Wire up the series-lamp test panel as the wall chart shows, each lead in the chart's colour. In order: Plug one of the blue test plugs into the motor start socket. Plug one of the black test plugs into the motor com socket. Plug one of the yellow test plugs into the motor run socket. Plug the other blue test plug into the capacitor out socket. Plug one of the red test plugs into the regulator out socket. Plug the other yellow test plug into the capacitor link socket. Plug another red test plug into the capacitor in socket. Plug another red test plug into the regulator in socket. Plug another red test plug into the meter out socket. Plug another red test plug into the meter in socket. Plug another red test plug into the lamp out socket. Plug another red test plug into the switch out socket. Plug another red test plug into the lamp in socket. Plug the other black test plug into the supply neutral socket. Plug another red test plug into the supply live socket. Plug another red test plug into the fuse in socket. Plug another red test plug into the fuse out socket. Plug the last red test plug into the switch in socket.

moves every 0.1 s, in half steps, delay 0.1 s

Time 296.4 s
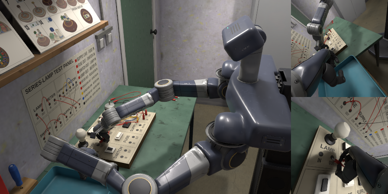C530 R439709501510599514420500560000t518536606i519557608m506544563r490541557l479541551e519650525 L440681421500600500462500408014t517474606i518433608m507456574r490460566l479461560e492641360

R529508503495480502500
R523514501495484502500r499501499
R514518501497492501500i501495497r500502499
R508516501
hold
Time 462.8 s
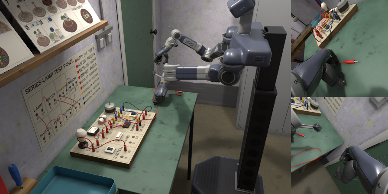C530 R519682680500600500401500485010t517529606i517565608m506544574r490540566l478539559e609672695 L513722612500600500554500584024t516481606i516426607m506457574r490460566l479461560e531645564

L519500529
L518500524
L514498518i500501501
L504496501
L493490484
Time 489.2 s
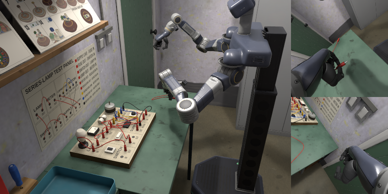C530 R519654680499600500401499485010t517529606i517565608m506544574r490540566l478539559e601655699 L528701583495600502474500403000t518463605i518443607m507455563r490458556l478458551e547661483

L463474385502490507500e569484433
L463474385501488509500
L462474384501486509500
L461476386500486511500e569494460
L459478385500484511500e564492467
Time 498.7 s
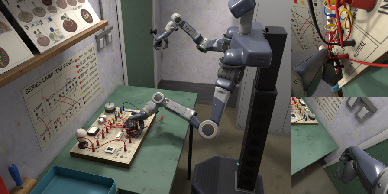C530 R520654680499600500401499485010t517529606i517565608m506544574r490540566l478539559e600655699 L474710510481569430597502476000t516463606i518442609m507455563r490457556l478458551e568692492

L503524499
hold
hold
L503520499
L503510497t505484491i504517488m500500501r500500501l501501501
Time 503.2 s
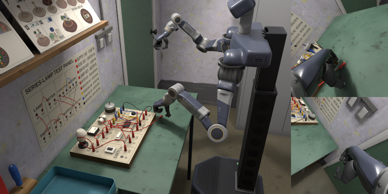C530 R519654680499600500401499485010t517529606i517565608m506544574r490540566l478539559e600655699 L515716563500600500572500431032t516486608i516421609m506456574r490460566l478461559e582699494

L503528497e516504502
L505522493
L508510490
L516502487
L524502482
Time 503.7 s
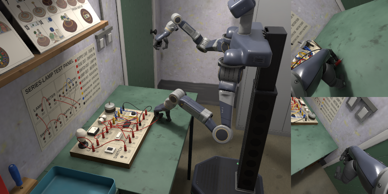C530 R519654680500600500401500485010t517529606i517565608m506544574r490540566l478539559e600655699 L516722562499600500572501431032t516486608i515420609m506456574r490460566l478461559e588700494

L527502480
L524500483
L516500487
L510500491
L500498500
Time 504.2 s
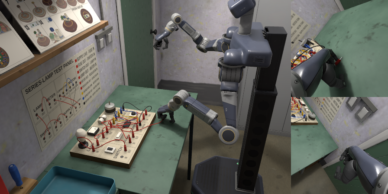C530 R519654680499600500401499485010t517529606i517565608m506544574r490540566l478539559e600655699 L521722559499600500572501431032t516486608i515420609m506456574r490460566l478461559e594700493

L490492509
L484478513
L484466513
L491458507
L497454503
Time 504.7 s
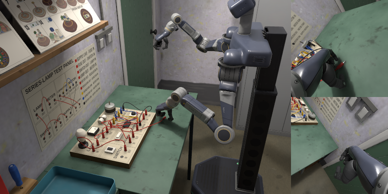C530 R519654680499600500401499485010t517529606i517565608m506544574r490540566l478539559e600655699 L518716561500600500572500431032t516486608i516421609m506456574r490460566l478461559e585699493

L500468500
hold
hold
hold
hold
hold
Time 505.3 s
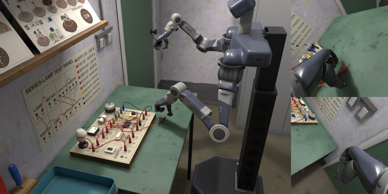C530 R519654680499600500401499485010t517529606i517565608m506544574r490540566l478539559e600655699 L517711561500600500572500431032t516486608i516421609m506456574r490460566l478461559e582697493

L503502499
hold
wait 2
L501498492500496500500t501492498i501508498
L502500484500492500500t502488498i502511498
L503508482500490500500i501510499
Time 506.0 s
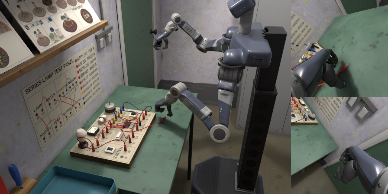C530 R519654680499600500401499485010t517529606i517565608m506544574r490540566l478539559e600655699 L517712560500600500574500432026t516481607i516426608m506456574r490460566l478461559e583698493

L502518484500488500500t501492500
L500518489t500495500i500504500
L500514496t499502499i501505498m500500499r500500499l501500499
Lt499504500i500502500m500501500r499500500l501500500
L503502499t500499500
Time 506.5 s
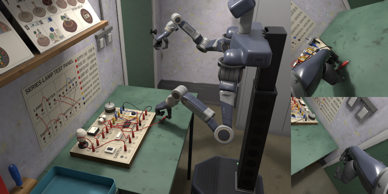C530 R519654680499600500401499485010t517529606i517565608m506544574r490540566l478539559e600655699 L517715558500600500578500437012t517473606i518435607m506456574r490460566l479461559e588700494

Li500500501m500500501r500500501
Lt501495498i501506498m500500499r500500499
Lt501489495i502512494m500500497r500500497l500500498
Lt501500500i500499500m500499500r500499500l500501500
L499506504t500503502m500500502r500500501l500500501
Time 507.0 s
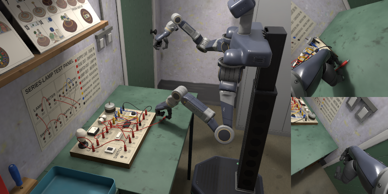C530 R519654680499600500401499485010t517529606i517565608m506544574r490540566l478539559e600655699 L517716558500600500578500437001t518466604i519443604m506457572r490460564l479461558e588700494

L492518510500502500500m500500502
L492526510
L498526506
L502522501
L503516499
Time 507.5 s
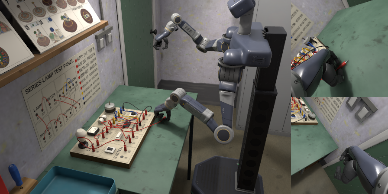C530 R519654680499600500401499485010t517529606i517565608m506544574r490540566l478539559e600655699 L516721560500600500577500436009t517470606i518436607m506457574r490460566l479461560e590701496

L501510498
hold
L501504498i499499501
hold
hold
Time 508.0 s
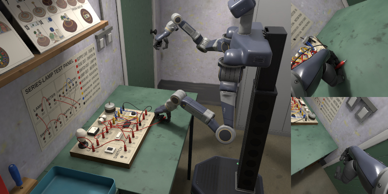C530 R520654680499600500401499485010t517529606i517565608m506544574r490540566l478539559e600655699 L516722560499600500577500436009t517471606i518436607m506457574r490460566l479461560e590701496

Lt500495500i500504501
hold
Li500504501
Li500504500
Lt500499500i500504500
Lt500498500i500504500
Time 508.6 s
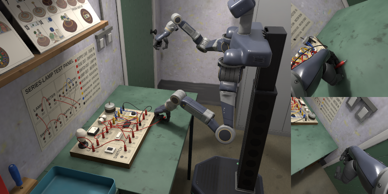C530 R519654680499600500401499485010t517529606i517565608m506544574r490540566l478539559e600655699 L516722560499600500577501436002t517465606i518441607m506457574r490460566l479461560e590701496

Lt500502500i500499501
Lt501497497i501504498m500500499r500500499l500500499
Lt501491494i502509495m500500497r500500497l501500497
Lt502486493i503513493m500500497
Li502511495m500500497r500500497l501499497
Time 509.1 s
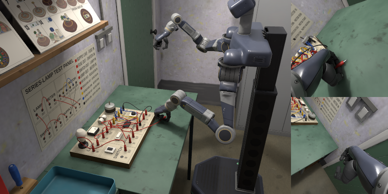C530 R519654680499600500401499485010t517529606i517565608m506544574r490540566l478539559e600655699 L516723560500600500577500436000t518463604i519444605m506457571r490460563l479461557e590701496

R503498499 Lt501488495i502511495m500500497r500500497
L501490498t500490495i501508496m500500497l500500498
L501476498t500489495i500509496m500500497r500500497l500500498
L497454492t501489494i501510495m500500497l500500498
L490430481t501490495i501509496m500500497r500499497l500499498
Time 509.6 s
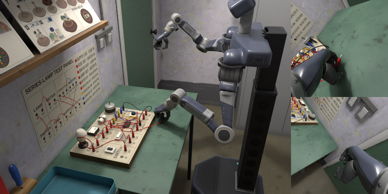C530 R519654680499600500401499485010t517529606i517565608m506544574r490540566l478539559e600655699 L515718559500600500577500436000t519458605i520448606m506456566r490460559l479460554e587700495

L480416464499500502500i501510495l500499498e438460461
L467412448496500505500t501489493m500499498r500499498l500499498e437448452
L456420431491500507500t502487492i503512493r500499499e447444454
L450432420485502511500t501486491i502512492m500499499r500499499l500499499e463446458
L456454431487502512500r500499499e479460466
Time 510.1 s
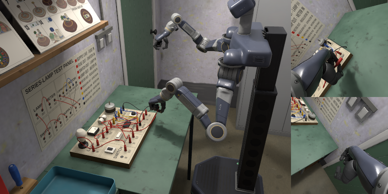C530 R519654680499600500401499485010t517529606i517565608m506544574r490540566l478539559e600654699 L505696543494600493577500436000t518459605i519449606m506455563r490459557l478459551e573687484

L480480464493500508500i503513492r500499499e491480484
Lt502486491r499498499e499496497
hold
L502498501t502485491
hold
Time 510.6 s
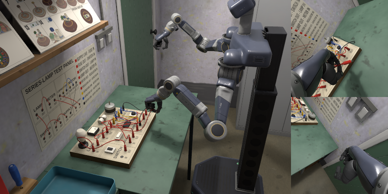C530 R519654680499600500401499485010t517529606i517565608m506544574r490540566l478539559e600655699 L502694539491599489577500436000t518459606i519449607m506455563r490457556l478458551e572685481

Lt501487493i502511494r500500501
L503500499t501500506i499498508m500501503r500502503l501502502
Lt498525517i496472518m500501507r501503508l501503504
Lt494537516i496458516r500502505l501502507
Lt499535509m500500506
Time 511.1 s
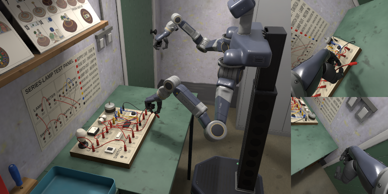C530 R519654680499600500401499485010t517529606i517565608m506544574r490540566l478539559e600655699 L502694539491599489577500436025t516480622i515423625m506456569r490460562l479461555e572685481

Lt499521502i499483500m500500505r500500502
Lt501509500i500495499m500500504l500500502
Lr500500502
Lr500500502
Lr500500502
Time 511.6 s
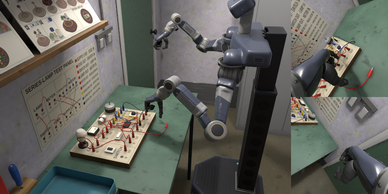C530 R519654680499600500401499485010t517529606i517565608m506544574r490540566l478539559e600655699 L502694539491599489577500436054t515501624i515406625m506456574r490460565l478461560e572685481

hold
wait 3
L503494499
L502488501
L504484501
L504482501
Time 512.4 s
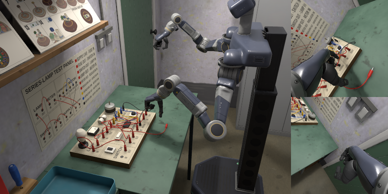C530 R519654680499600500401499485010t517529606i517565608m506544574r490540566l478539559e600655699 L502692539491599490577500436054t515501624i515406625m506456574r490460566l478461560e571684481

L504482501
L504480501
L504480501
L504480501
L504484501
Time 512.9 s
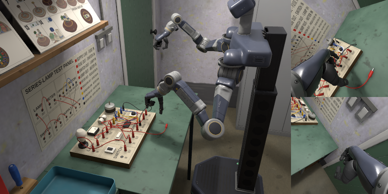C530 R519654680499600500401499485010t517529606i517565608m506544574r490540566l478539559e600655699 L503687539491599489577500436054t515501624i515406625m506456574r490460566l478461560e568681480

L502488501
L502492501
hold
L503498499
hold
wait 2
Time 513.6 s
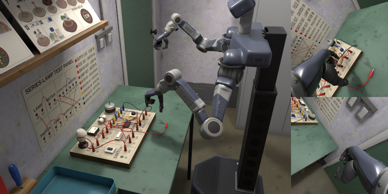C530 R519654680499600500401499485010t517529606i517565608m506544574r490540566l478539559e600655699 L503685540491599489577500436054t515501624i515406625m506456574r490460566l478461560e567680480

hold
L502498501
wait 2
L505480498t500497500i500504500
L510462497500498500500t500493497i500511490
L523462501500490500500t500489491i500513485
L536474508500480500500t501487483i501511484
L545490516499470502500i502510492e489490500
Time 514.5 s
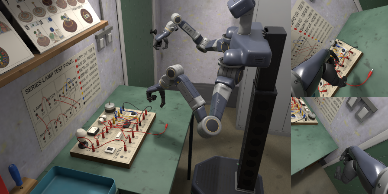C530 R519654680499600500401499485010t517529606i517565608m506544574r490540566l478539559e600655699 L507678540492599489582500442034t516488615i516421611m506456574r490460566l478461560e564676479

L553506523499466502500t501490491i502510497e488494504
L558516527498466499500t500490497i501511500e481482499
L557520529498468499500t501489499i500505500e470462495
L554520527497468501500t501494500i500501500e462450494
L551524524500468500500t500499499i501505498m500500499r500500499l500500499e456450502
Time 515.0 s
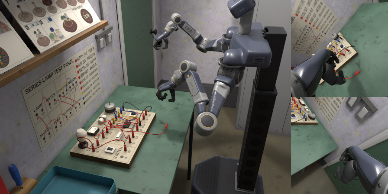C530 R519654680499600500401499485010t517529606i517565608m506544574r490540566l478539559e600655699 L522682547495599485595501470013t517473607i517433608m506456574r490460566l478461560e558669478

L545530517501472498500t499503500i500503500m499500500r500500501l501500500e462462509
L534538511503476499500t500499500r500500501e477478504
L513546494507490498500t501497500m500500501e525478469
L493552480511504498500t501497499i501503499r500500499e578492438
L476548467514514497500t501491496i502510495m500500497r500500497l500500498e609504435
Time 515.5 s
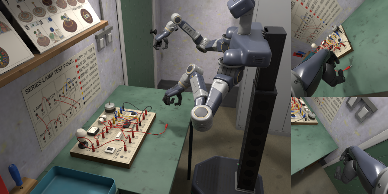C530 R519654680499600500401499485010t517529606i517565608m506544574r490540566l478539559e600655699 L528694548498599489599500484010t518472606i518436608m506457574r490460566l479461560e560662473

L469544464514518497500t500499500i500499500m500499500r500500499l499500500e612510449
L465546463513520499500m500500501r500500501l500500501
L468552466511522498500l500500501
L482560476509516499500
L496560488
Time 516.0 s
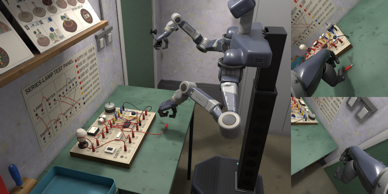C530 R519654680499600500401499485010t517529606i517565608m506544574r490540566l478539559e600655699 L520708540500600499595500467009t518470606i518435608m506457574r490460566l479461560e585665464

L504546495502502501500
L505530498
L504514500
hold
hold
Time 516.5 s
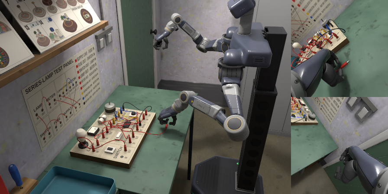C530 R519654680499600500401499485010t517529606i517565608m506544574r490540566l478539559e600655699 L521715540500600500594500467009t518470606i518435608m506457574r490460566l479461560e590669465

L493512502
L486524503
L491528501500502500500
L500526500
L502520501
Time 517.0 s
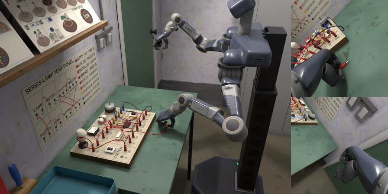C530 R519654680499600500401499485010t517529606i517565608m506544574r490540566l478539559e600655699 L519721540500600500594500466009t518470606i518435608m506457574r490460566l479461560e589671466

L502512501
L501504498
hold
hold
Lt500495501i500504501
hold
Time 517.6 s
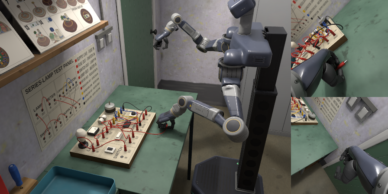C530 R519654680499600500401499485010t517529606i517565608m506544574r490540566l478539559e600655699 L518722540499600500594501466008t518470606i518436607m506457574r490460566l479461560e590672467

Lt500496500
Lt500498500i501505500
hold
Li500505500
Lt500497498i500503498m500500499r500500499l500500499
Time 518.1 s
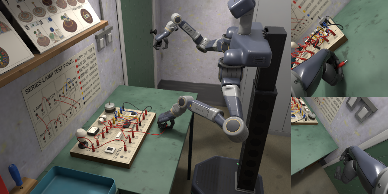C530 R519654680499600500401499485010t517529606i517565608m506544574r490540566l478539559e600655699 L518722540499600500594501466001t518466607i519442608m506457574r490460566l479461560e590672467

Lt501491495i501508495m500500497r500500497l500500497
Lt502486492i503512493l501500497
Lt502488493m500500497r500500497
L504502500t502487493i500513493m500500497r500500497l501499498
Li495511494m500500497r500500497l501499498
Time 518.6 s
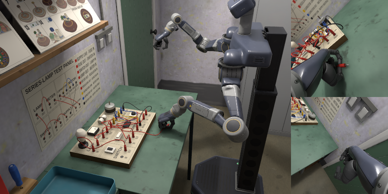C530 R519654680499600500401499485010t517529606i517565608m506544574r490540566l478539559e600655699 L519723540500600500594500466000t516463604i525444606m506457570r490460562l479461556e590672467

L501492498t504488494m500500497r500500497l500500498
L500476496i499513493m500500497r500500497l500500498e488484493
L495450491e482468486
L489424485m500500497r500499498l500499498e479456483
L477412472497500501500e476442480
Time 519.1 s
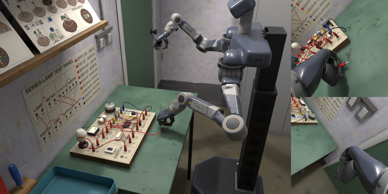C530 R519654680499600500401499485010t517529606i517565608m506544574r490540566l478539559e600655699 L517713538500600500594500466000t517463605i521443607m506456566r490460558l479460553e587666464

L464412456493502502500
L450420442487506506500m500499498r499499499l500499499
L440432429479510509500
L434446422474512511500
L433460420471514512500t504488494i501514491m500499500r500499499e487450495
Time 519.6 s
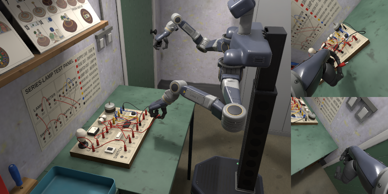C530 R519654680499600500401499485010t517529606i517565608m506544574r490540566l478539559e600655699 L502693521493599485592500460000t517463605i521443607m506455563r490458557l478458551e582649460

L431472419471514514500e488460497
L430482417470514516500e492474499
L428490414470514516500e494490500
L428498414472514517500e493498502
L430506415471514519500e493502502
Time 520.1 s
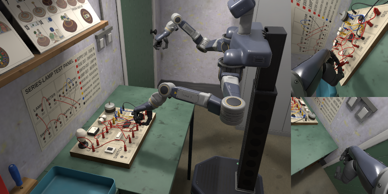C530 R519654680499600500401499485010t517529606i517565608m506544574r490540566l478539559e600654699 L481688497476589461585500448000t519463605i519443607m506455563r490458556l478458551e580642459

L430512415470514521500e490506503
L433520420472514521500e490518505
L436530423472514523500e489528506
L442538430472514521500
L451544440477512519500
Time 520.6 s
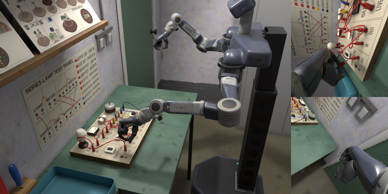C530 R519654680499600500401499485010t517529606i517565608m506544574r490540566l478539559e600655699 L462694475455570444578500437000t519463605i519443607m506455563r490458556l478458551e577646461

L462550455483510515500t500486493i503514492r500499499
L477552472490506509500
L489546485
L498534495
L504520501
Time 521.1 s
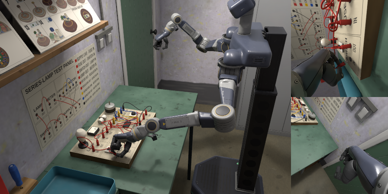C530 R519654680499600500401499485010t517529606i517565608m506544574r490540566l478539559e600655699 L455706467448562441575500434000t517463605i518443608m506455563r490457556l478458551e574654463

hold
hold
hold
L505500504
L505496504
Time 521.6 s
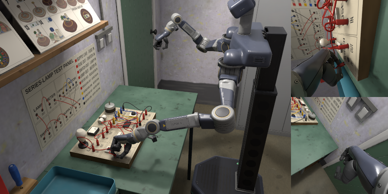C530 R519654680499600500401499485010t517529606i517565608m506544574r490540566l478539559e600655699 L455706467448562441575500434000t516463605i518443608m506455563r490457556l478458551e574655463

L505496509
L506496511
L507500509
L507504505
L508504501
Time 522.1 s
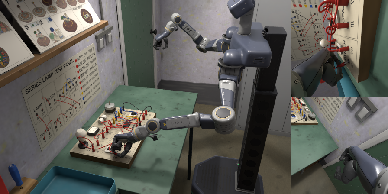C530 R519654680499600500401499485010t517529606i517565608m506544574r490540566l478539559e600655699 L456706469448562441575500434000t516463605i518443608m506455563r490457556l478458551e575657464

L510504502
L508504501
L506508502
hold
hold
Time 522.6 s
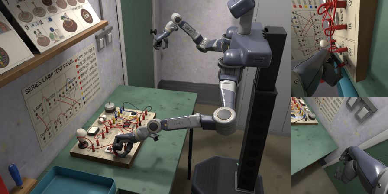C530 R519654680499600500401499485010t517529606i517565608m506544574r490540566l478539559e600655699 L457707470448562441575500434000t516462605i518443608m506455563r490457556l478458551e576658464

hold
L507502503
L512500509t503488494i503513492
L515500512503502497500t503489495i502512493
L515500512507502494500t503490495i502511494
